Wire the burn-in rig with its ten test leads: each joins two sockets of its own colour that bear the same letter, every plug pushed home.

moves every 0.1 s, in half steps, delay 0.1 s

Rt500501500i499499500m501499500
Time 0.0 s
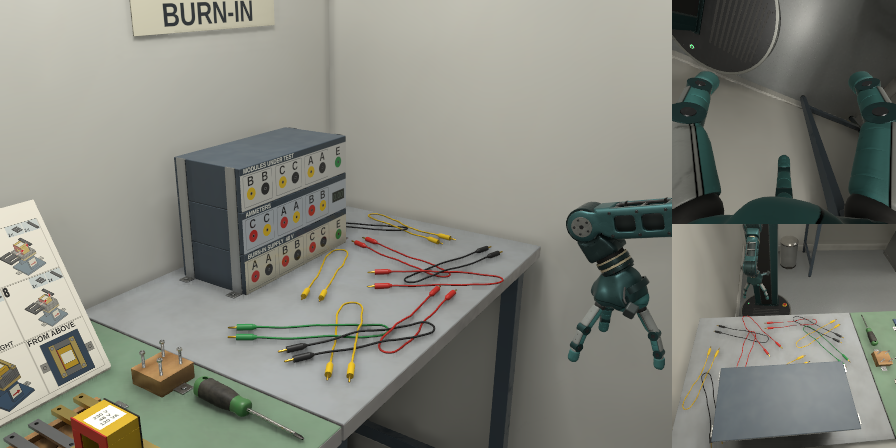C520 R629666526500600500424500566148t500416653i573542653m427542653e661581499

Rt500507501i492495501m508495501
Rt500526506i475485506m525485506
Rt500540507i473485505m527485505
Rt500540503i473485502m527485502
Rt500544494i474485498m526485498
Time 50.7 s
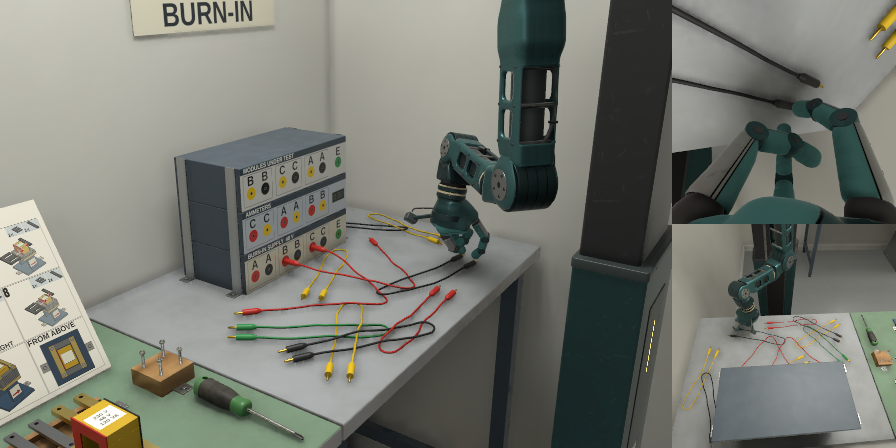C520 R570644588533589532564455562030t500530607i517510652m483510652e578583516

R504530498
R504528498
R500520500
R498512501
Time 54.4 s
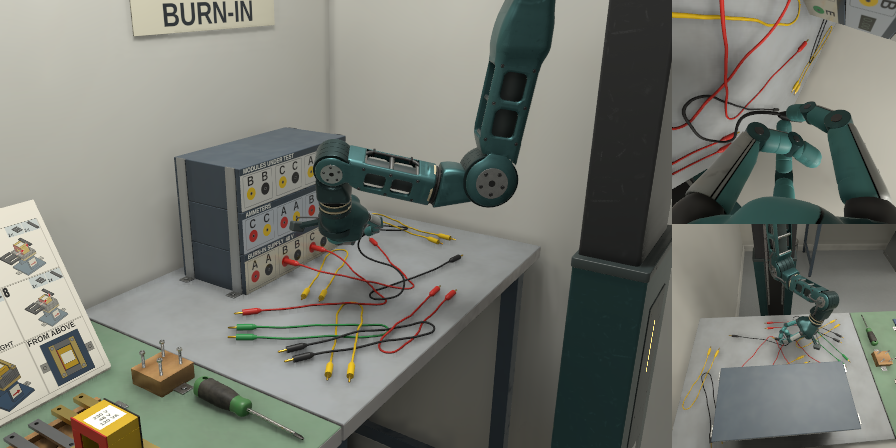C520 R513624566532553578537417541019t500530607i511506650m490506650e566583527

R478522513497444495500
R480518514492446493500
R483516515487448493500
R483514515486448494500
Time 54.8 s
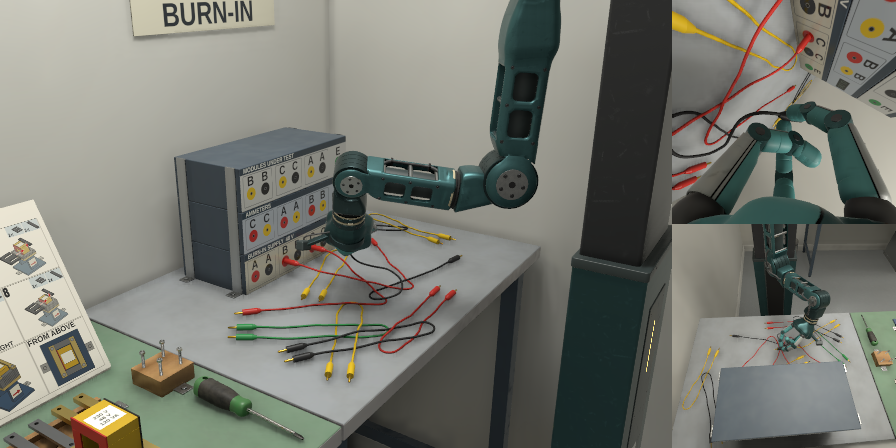C520 R507628569501554584513416553019t500529607i511506650m490506650e574584527

R484512517485448492500
R483514520486448489500
R479514521486448489500
R477514521484448486500
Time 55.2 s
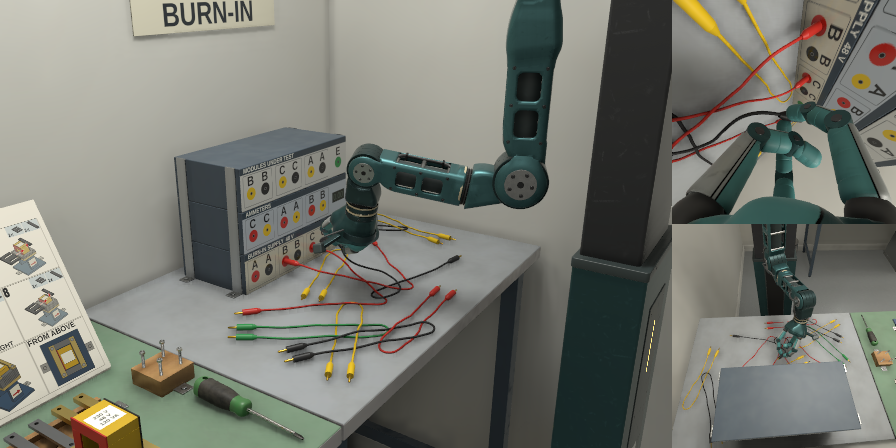C520 R502632573473564572485423562019t500530607i511506650m490506650e579584526

R476516523483450484500
R476518523481452480500
R476520523479454477500
R477524525479458475500
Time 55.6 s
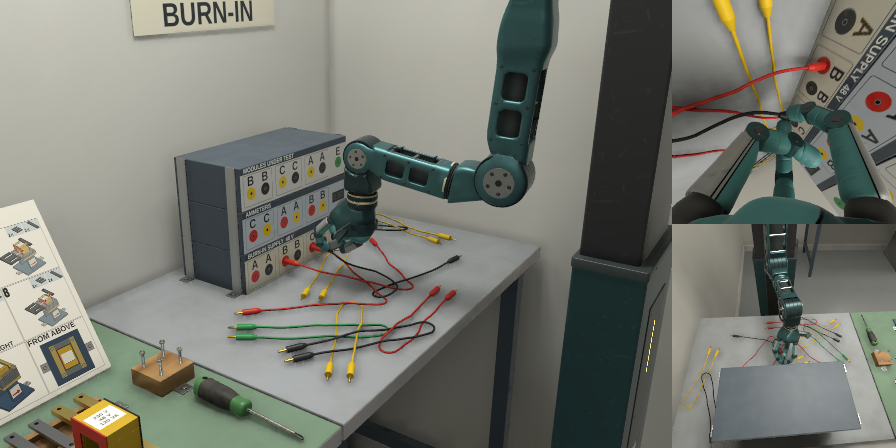C520 R497636577458576550453435560019t500530607i511506650m490506650e571583529

R478526527480464474500
R479524521487476482500
R483520515493486490500
R490512507
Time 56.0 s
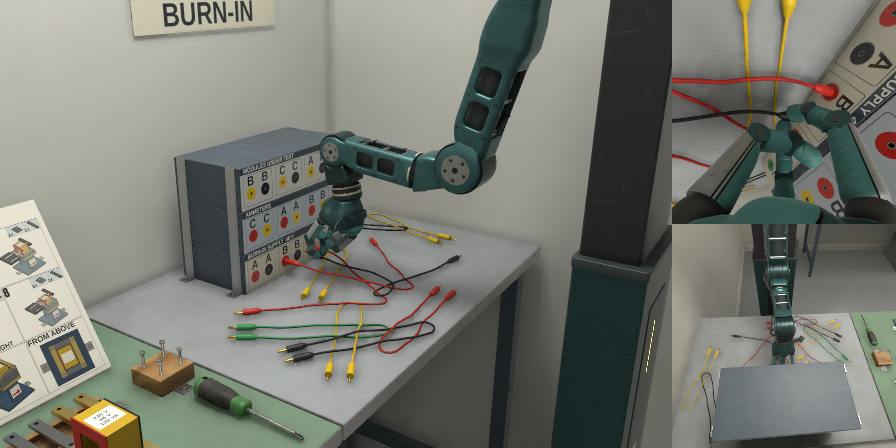C520 R492642582462588527429453552019t500530607i511506650m490506650e557581539

hold
hold
hold
R495502503499502498500
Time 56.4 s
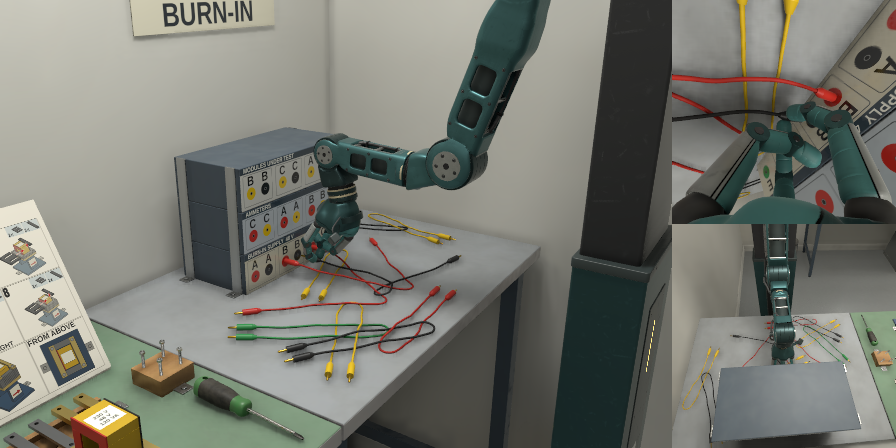C520 R491643583463589525426455550019t500530607i511506650m490506650e554580541

R490502507
R490500507
R494500505
R496500502
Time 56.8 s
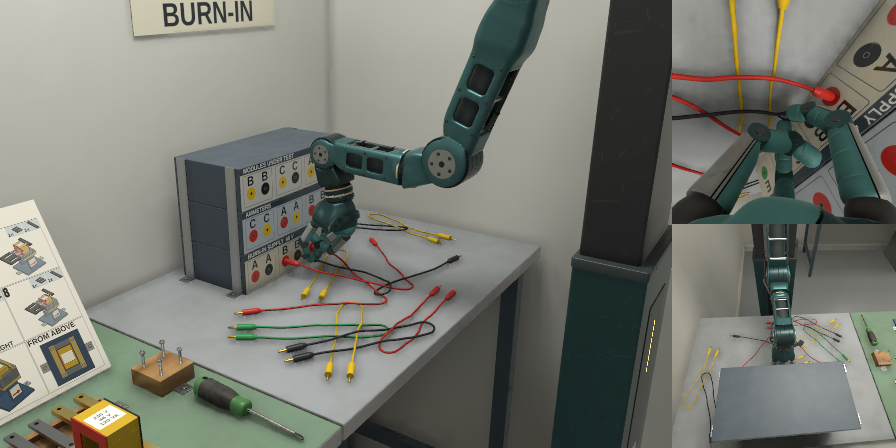C520 R489643584464590525426456551019t500529607i511506650m490506650e552579542

R496500502
hold
R497498504
hold
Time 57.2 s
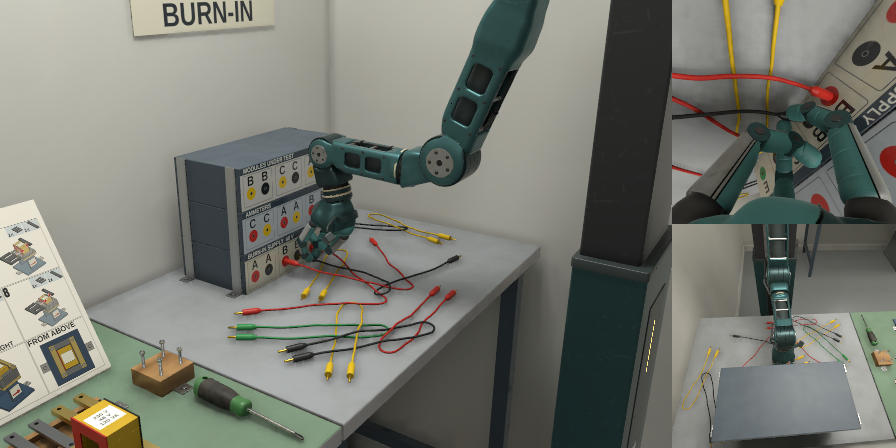C520 R489644584464590525426456551019t500530607i511506650m490506650e552579542

R498500501
R498500501
hold
hold
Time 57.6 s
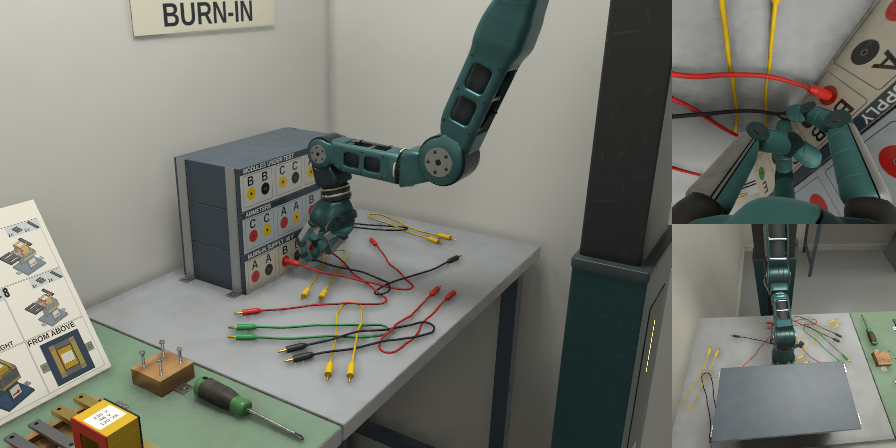C520 R488643585464590525426456551019t500530607i511506650m490506650e551578543

hold
R495500503
R492500506
R488500508
R487500509
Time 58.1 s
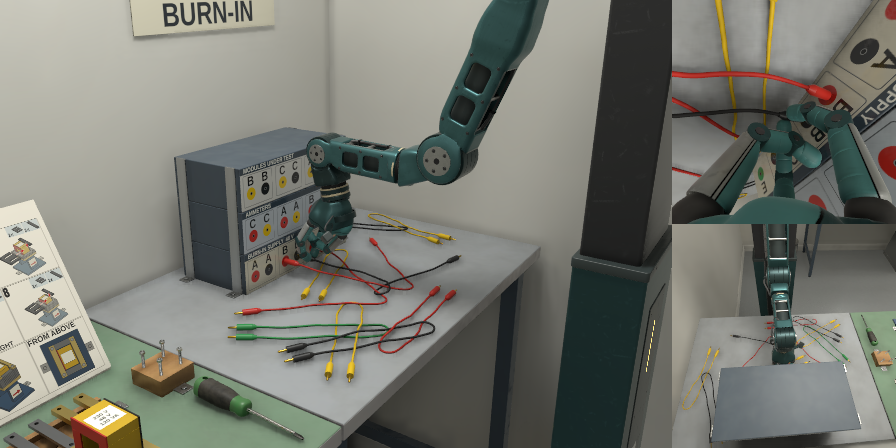C520 R488644585464590525426456551019t500530607i511506650m490506649e550578543

hold
R494498505
hold
hold
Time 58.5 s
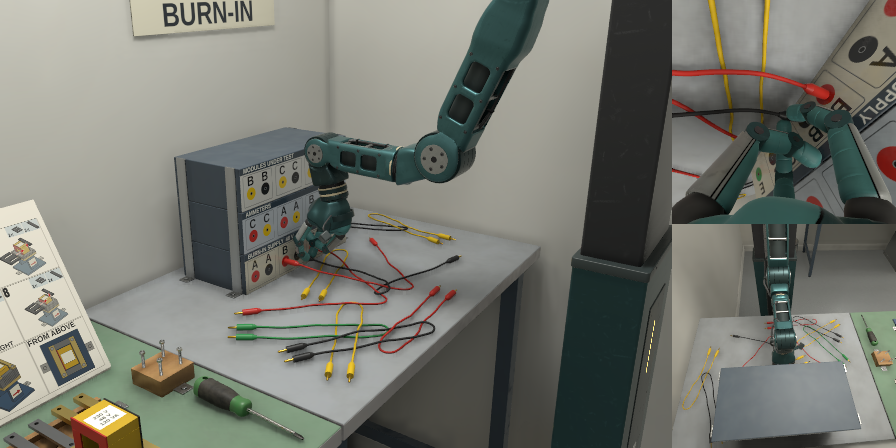C520 R487643586464590525426456551019t500530607i511506650m490506649e549578544

Ri496498495m504498495
Rt500500499i511506498m489506498
hold
Ri513508500m487508500
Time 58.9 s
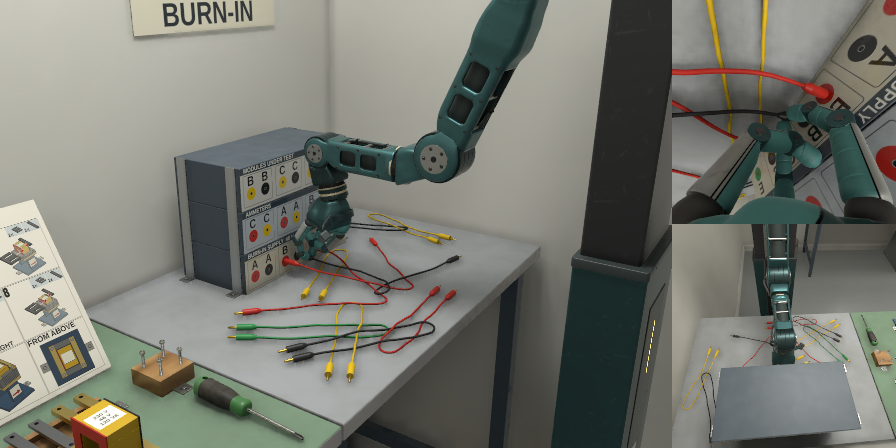C520 R486643586463590525427456551021t500530607i512507647m489506647e549577544

Ri503502503m496502503
Ri498499504m502499504
Ri495497504m505497504
hold
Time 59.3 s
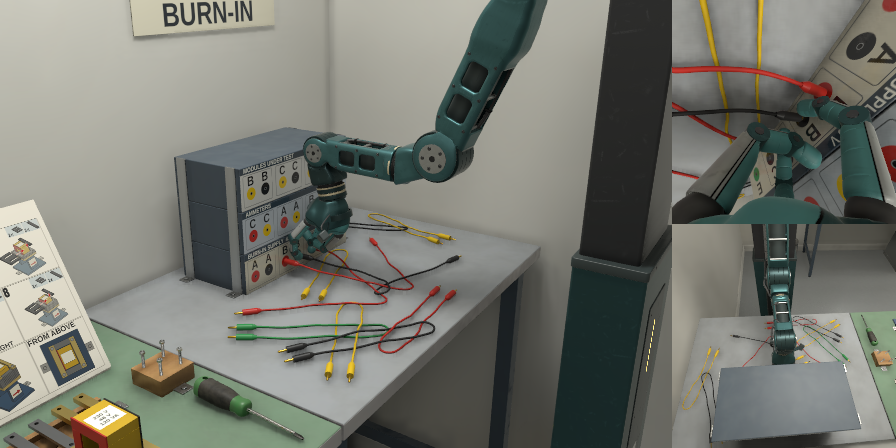C520 R486643586463590525427456551036t500530606i521512650m479512650e549577544

hold
hold
R506504495507500510500
R513508491515500521500
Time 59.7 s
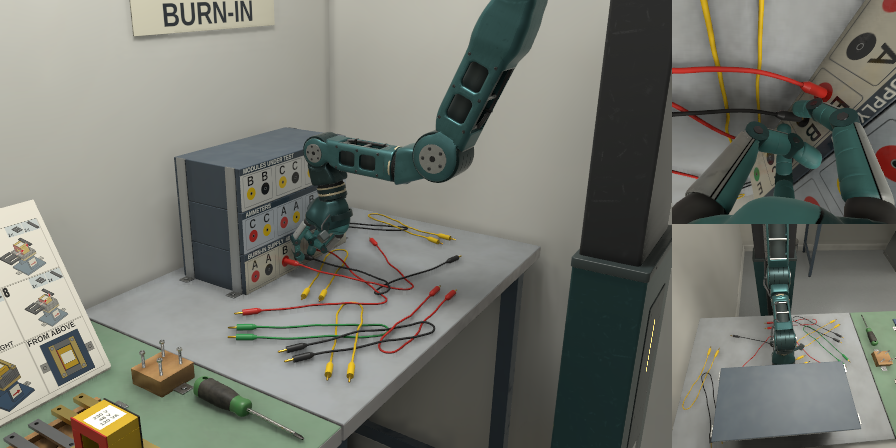C520 R486643586463590525426456551030t500530606i517510652m483510652e549577544

R517508489518500527500
R515506490517500525500
R511504495512500514500
hold
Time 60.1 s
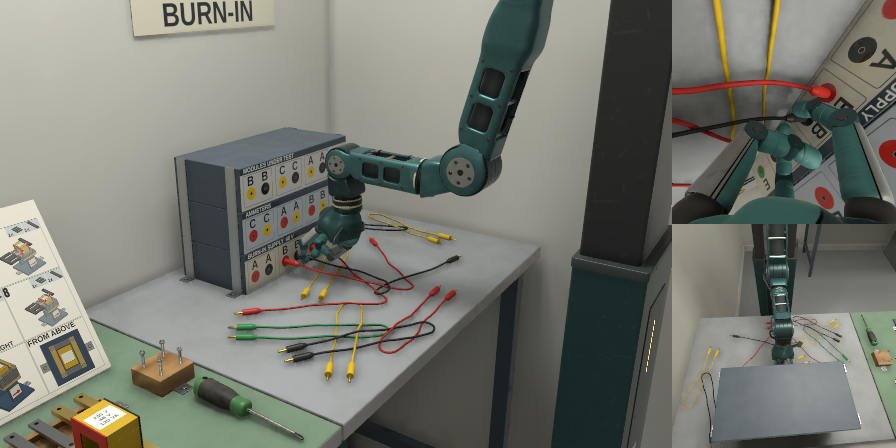C520 R489645584449579535436438545030t500530606i517510652m483510652e561582536

hold
hold
hold
Ri483490494m518490493
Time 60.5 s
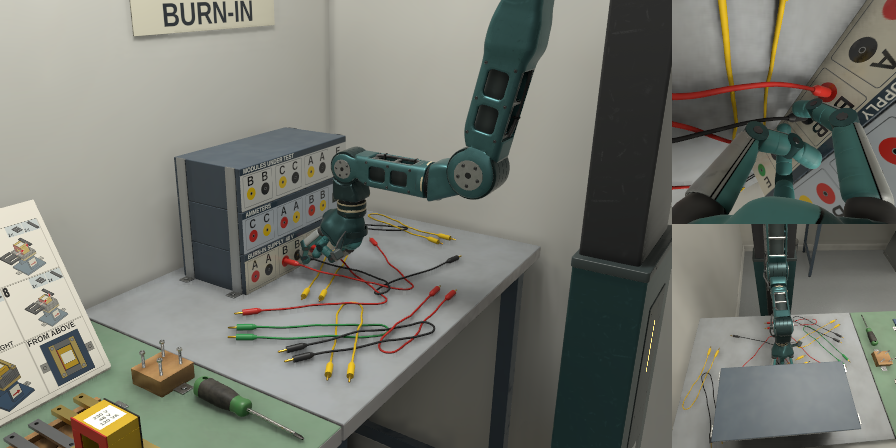C520 R489645585448577537437436544030t500530606i517510652m483510652e563582535

Ri478487487m521488488
Ri479488485m521488486
Ri479488484m521488484
Ri479488484
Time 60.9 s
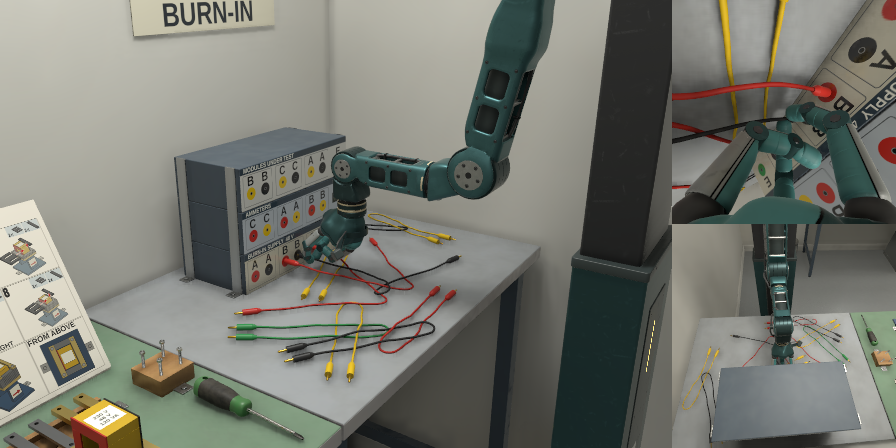C520 R489645584448577537437436544017t500529606i510506650m491505649e563582535

hold
hold
hold
hold
R488498508
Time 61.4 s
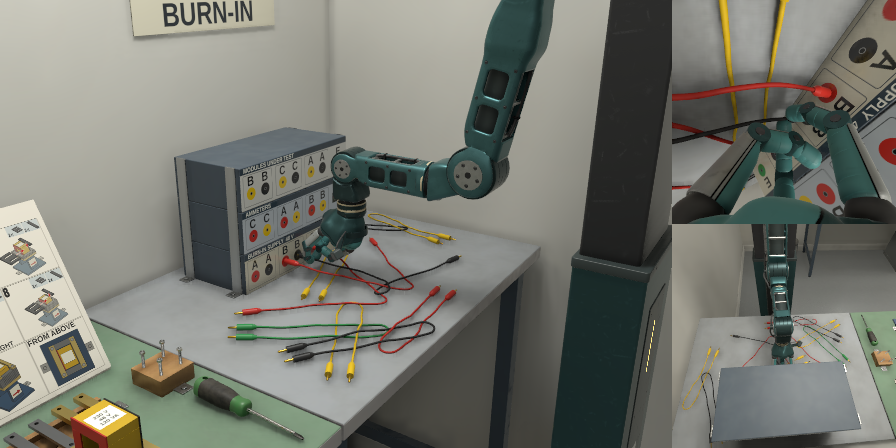C520 R489645584448577537437436544017t500529606i510506650m492505649e563582535

R477496516
R471492519
R470494521502500504500
R472494521
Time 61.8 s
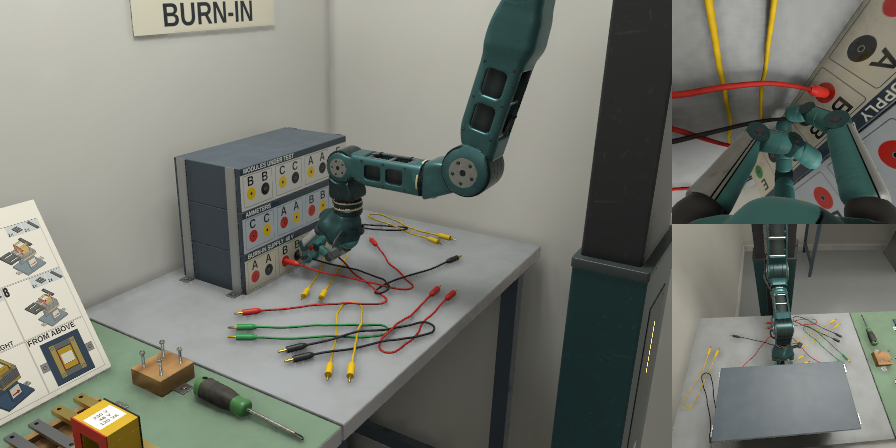C520 R487645585449578536436437544017t500530606i509505649m492505648e560582537

R470492521
hold
hold
hold
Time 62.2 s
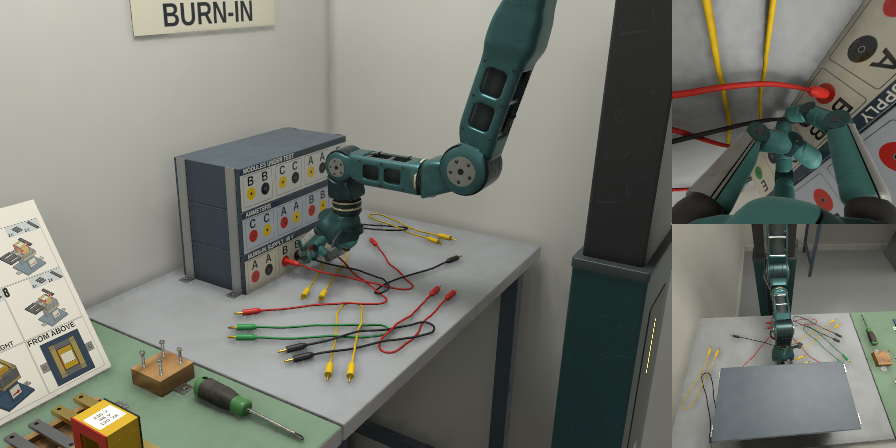C520 R487645585449578536436438544016t500529606i510506649m492504648e559581537

R467492523
R464490527
R462490528
hold
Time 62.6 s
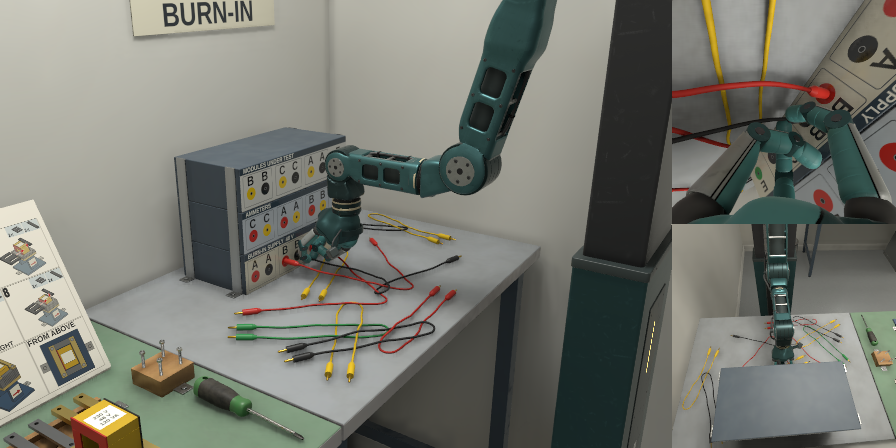C520 R487645585449579535435438545016t500530606i510506649m493504647e559581538

hold
R474492520
R486494512
R494496505
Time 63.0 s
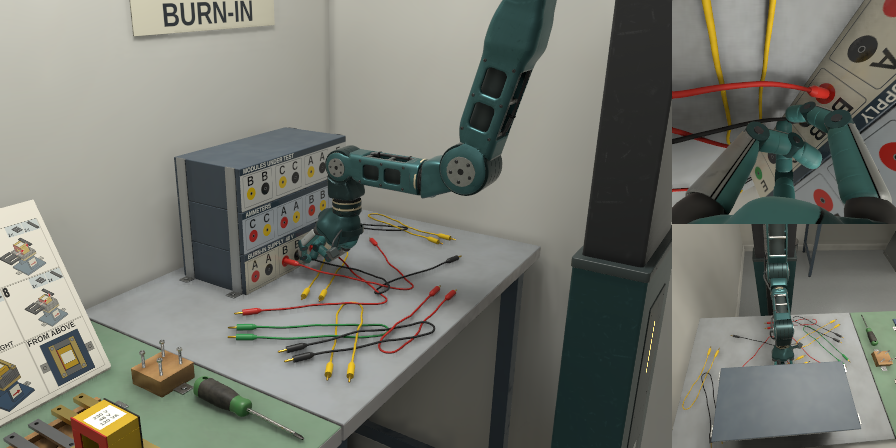C520 R487645585449578536436437544016t500530606i510506649m493504648e559581537

R501496502
R501496502
R501498502
hold
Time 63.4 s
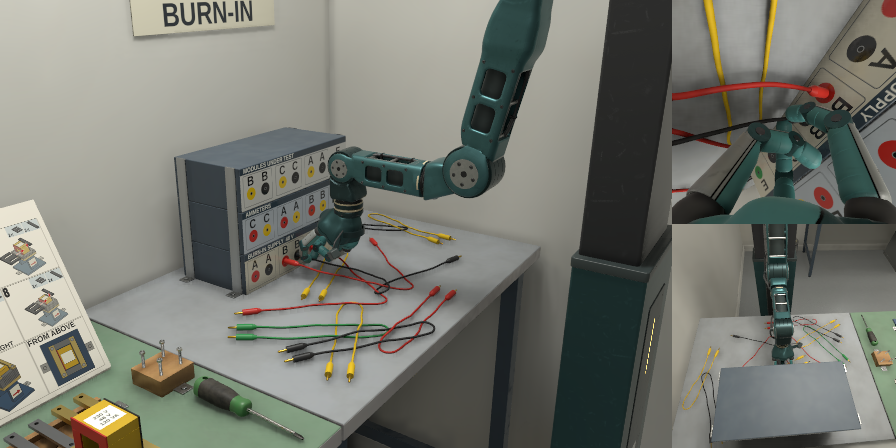C520 R487645585447577536437436544017t500530606i510506649m492504648e561582536

hold
Ri510506498m488507500
Ri511506498m489506498
Ri511506498m489506498
